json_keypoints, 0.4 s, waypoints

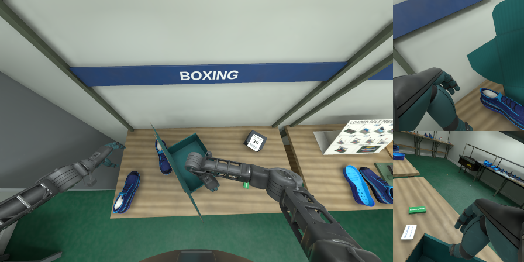R 276 -96 190, 13 -21 -97, -86 -52 0, 34, tips 15 22 124, 21 71 125, 4 71 126, -12 72 122. L 378 399 304, 13 -22 -97, -97 19 -17, 76, tips 15 -1 124, 21 -92 125, 4 -92 125, -12 -93 122. Base. Head 0 66. Camera 220 0 977, 41 0 -91, 0 -100 0
{"right": {"points": [260.2, -70.0, 306.5, 298.7, -81.9, 190.4, 252.8, -109.5, 190.3], "thumb": [15.1, 22.5, 124.2], "index": [21.0, 70.8, 125.4], "middle": [4.1, 71.4, 125.6], "ring": [-12.4, 72.2, 121.7]}, "left": {"points": [362.5, 425.1, 419.7, 332.0, 408.5, 295.2, 424.7, 389.9, 312.0], "thumb": [15.1, -1.3, 124.4], "index": [21.0, -92.3, 125.2], "middle": [4.1, -92.3, 125.3], "ring": [-12.4, -93.2, 121.6]}, "base": [0.0, 0.0, 0.000], "head": [0.002, 1.149]}

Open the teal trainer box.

{"right": {"points": [262.9, -72.5, 302.1, 301.6, -84.3, 186.0, 255.5, -112.1, 185.9], "thumb": [15.3, 22.2, 124.2], "index": [21.0, 70.1, 125.0], "middle": [4.1, 71.3, 124.8], "ring": [-12.4, 72.4, 121.7]}, "left": {"points": [363.5, 424.5, 420.3, 332.7, 407.9, 295.9, 425.4, 389.4, 312.4], "thumb": [15.2, -1.7, 123.9], "index": [21.0, -93.0, 125.0], "ring": [-12.5, -93.1, 121.6]}, "base": [-0.1, 0.0, 0.000]}
